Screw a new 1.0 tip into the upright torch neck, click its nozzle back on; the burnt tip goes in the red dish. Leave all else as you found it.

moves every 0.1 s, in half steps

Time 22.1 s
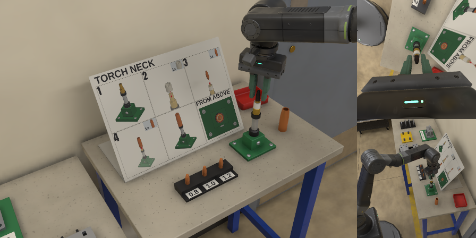C536 R551645468500600500418500557022e614556408

R501500498500612500500
R503498499500612500500
R503498499500610500500
R503498499500610500500
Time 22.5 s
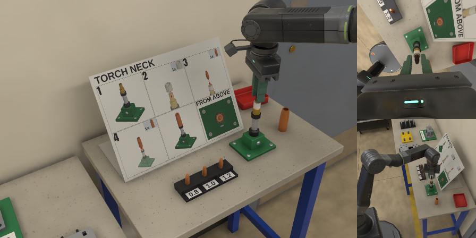C536 R551645468500600500487500599022e614556408

R501498498500610500500
R501498498500610500500
R501500498500610500500
R503500499500610500500
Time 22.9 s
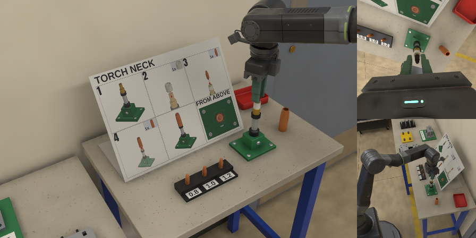C536 R550645468500600500564500577022e614556407

R503500499500610500500
R503498499499610502500
R502498501499612502500
R502498501500612500500
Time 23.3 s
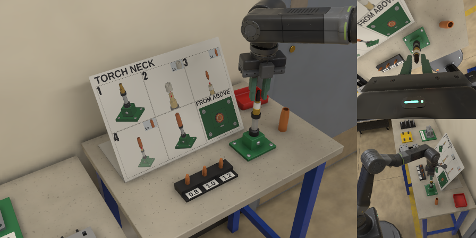C536 R551645468500600500600500505022e614556408

R501500498500610500500
R501500498500610500500
R503498499500610500500
R503498499500610500500
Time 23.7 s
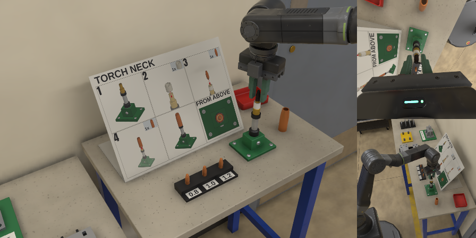C536 R550646468500600500571500430022e614556408

R503498499500610500500
R503498499500610500500
R501500498500610500500
R501500498502604501500
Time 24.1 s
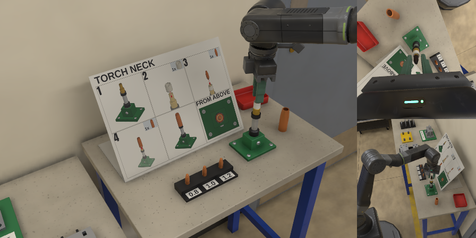C536 R551646468500600500497500400022e614556408

R501498498502566501500
hold
R503498499
R503500499500500500478
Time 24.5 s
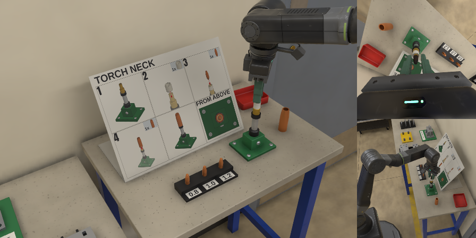C536 R550646468500600500468500405022e614556408

hold
hold
hold
hold
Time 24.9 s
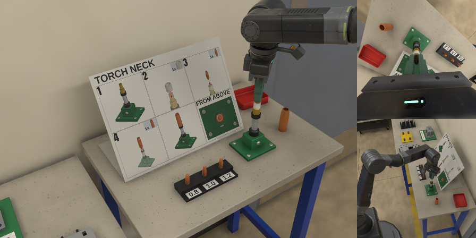C536 R551646468500600500468500405010e614556408

hold
R501498498500492500500
R501498498500454500500
R501496498500412500500
R500496496500392500500
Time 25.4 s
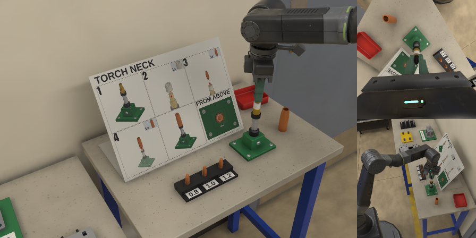C536 R551646468500600500501500400010e614556408

R500496496500390500500
R500496496500390500500
R502496497500388500500
R502496497500388500500
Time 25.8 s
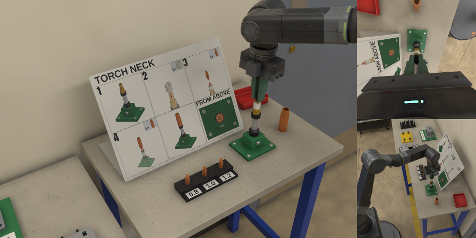C536 R551646469500600500574500433010e614556408

R502496497500390500500
R500496496500390500500
R500496496500388500500
R500494496500388500500
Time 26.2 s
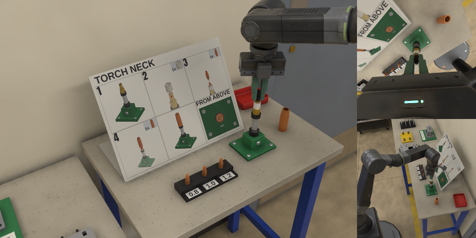C536 R551646469500600500600500509010e614556408

R502494497500388500500
R502494497500390500500
R502494497500390500500
R502494497500388500500
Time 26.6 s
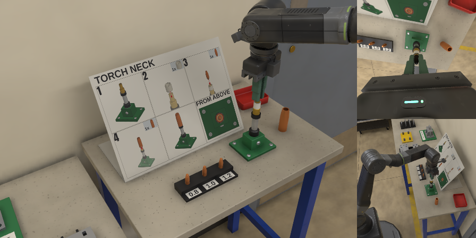C536 R551646468500600500561500580010e614556408

R502494497500388500500
R502494497500390500500
R502494497500390500500
R502494497500388500500
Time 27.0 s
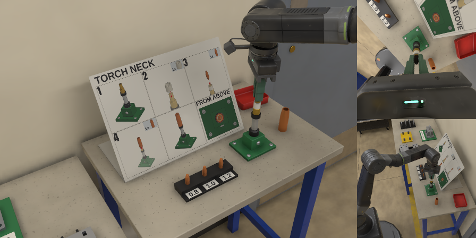C536 R551646468500600500482500598010e614556408

R502494497500388500500
R502492497500390500500
R502492497500390500500
R502492497500388500500
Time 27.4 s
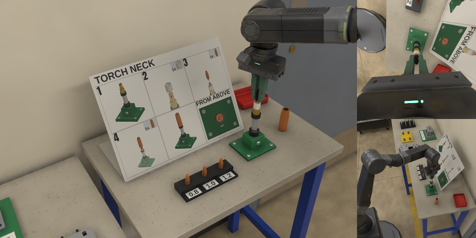C536 R551646468500600500416500554010e614556408

R502492497500388500500
R502492497500390500500
R502492497500390500500
R501492498500388500500
